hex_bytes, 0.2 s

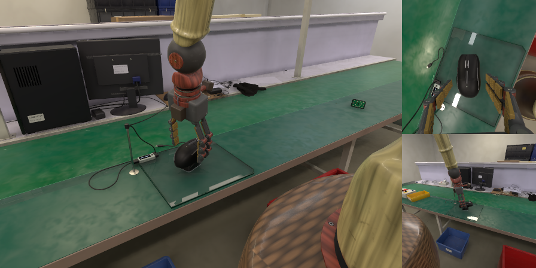R -40 354 641, -3 96 27, 81 18 -57, 88. Camera 1181, -1 44 90, 100 1 0

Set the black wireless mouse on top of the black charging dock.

80E80D63D8347E780E2AE
